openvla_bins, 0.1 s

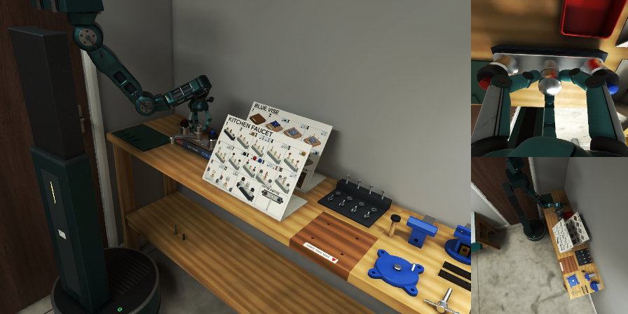R -183 -149 1731, -5 89 45, 35 44 -83, 37, tips 0 -27 152, 23 14 152, -23 13 152. Base. Camera 791, 5 -89 -45

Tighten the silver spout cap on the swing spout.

128 128 128 126 161 145 32 128 130 127 125 126 127 131 126 127 128 128 128
